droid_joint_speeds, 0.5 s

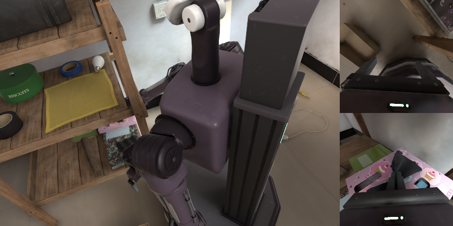R joints 56 12 -99 30 5 -9 -89, 768 -141 317, 83 16 -53, 19 -98 0, 4. L joints -20 8 -20 115 6 -92 16, 322 134 309, 0 0 -100, 0 -100 0, 110. Torso joints 308. Base. Camera -180 444 1285, 46 -53 -71, -83 -54 -13

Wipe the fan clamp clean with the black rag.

[0.07, 0.24, 0.01, 0.44, -0.04, -0.20, -0.01, 0.99, 0.00, 0.00, 0.00, 0.00, 0.00, 0.00, 0.00, 0.00, 0.000, 0.000, 0.000, 0.000]
